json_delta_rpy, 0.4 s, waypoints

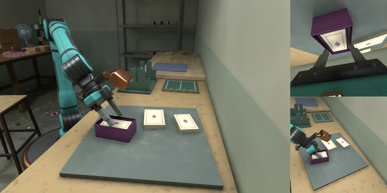R 520 -474 90, 60 -10 -79, 18 98 1, 67. Camera 699 -1070 421, -10 92 -37, 99 11 0

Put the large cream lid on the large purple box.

{"arm": {"position": {"x": 19.4, "y": 6.3, "z": 9.8}, "rotation": {"roll": -0.4, "pitch": 0.1, "yaw": -4.7}}}
